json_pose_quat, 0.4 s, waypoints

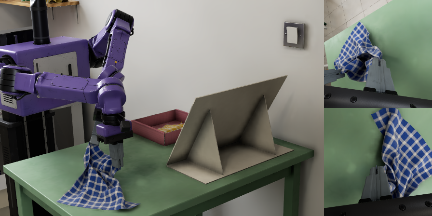R 681 -208 92, 6 -1 -100, -17 -99 0, 2. L 542 -173 117, 17 -53 -83, -70 53 -49, 2. Base. Camera 1769 -1172 685, -66 70 -28, 74 68 -3
{"right": {"position": [0.681, -0.208, 0.092], "rotation": [0.000, 0.996, -0.086, 0.029], "gripper": 0.002}, "left": {"position": [0.542, -0.173, 0.117], "rotation": [0.030, 0.388, -0.874, 0.292], "gripper": 0.002}, "base": [0.000, 0.000, 0.000]}

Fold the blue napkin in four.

{"right": {"position": [0.674, -0.202, 0.142], "rotation": [0.001, 0.995, -0.100, 0.029], "gripper": 0.000}, "left": {"position": [0.524, -0.156, 0.163], "rotation": [-0.055, 0.261, -0.932, 0.246], "gripper": 0.000}, "base": [0.000, 0.000, -0.001]}
